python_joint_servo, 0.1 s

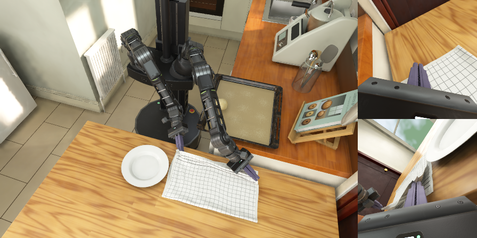R joints -41 83 3 84 -156 61 18, 594 300 29, 89 43 -18, 20 -69 -70, 2. L joints 15 64 -30 43 -45 45 49, 652 680 78, 13 75 -65, 76 -49 -41, 2. Torso joints 509. Camera 1251 499 1112, -61 -20 -77, -31 95 0
right.servo_j([-0.722, 1.457, 0.058, 1.462, -2.731, 1.070, 0.307])
right.gripper.move(0.002)
left.servo_j([0.265, 1.111, -0.532, 0.749, -0.780, 0.787, 0.860])
left.gripper.move(0.002)
torso.move(0.509)

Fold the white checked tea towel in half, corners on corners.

right.gripper.move(0.000)
left.servo_j([0.280, 1.170, -0.550, 0.688, -0.767, 0.921, 0.865])
left.gripper.move(0.004)
